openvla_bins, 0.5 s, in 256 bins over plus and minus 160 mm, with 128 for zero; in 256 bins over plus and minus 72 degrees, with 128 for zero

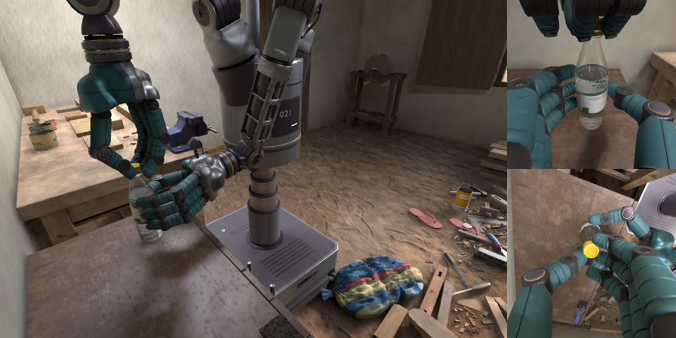R -279 -9 650, 3 89 46, 57 -40 72, 13, tips 0 -23 231, 37 13 235, 0 19 234, -37 1 230. L -283 95 715, -77 43 -47, -61 -32 72, 53, tips 0 43 231, 37 -38 234, 0 -39 234, -37 -40 234. Camera 491, -4 -89 -45

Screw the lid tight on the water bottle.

129 127 129 128 121 125 21 128 113 134 128 139 132 128 140 132 128 129 128 128 128 128 128 128 128 71 128 147 133 128 118 130 128 117 131 128 117 131
